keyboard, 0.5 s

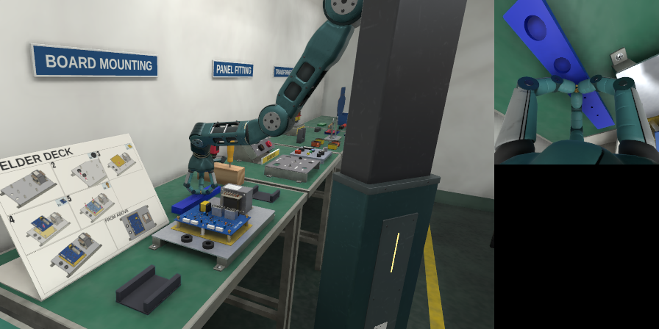R -143 446 1162, 0 100 0, 9 0 -100, 6, tips 0 -11 136, 10 6 136, -10 6 136. Base. Camera 1270, 2 27 96, 100 -6 0

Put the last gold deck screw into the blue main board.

> d3 r33 s26 q5 x3 thumb 0 1 -1
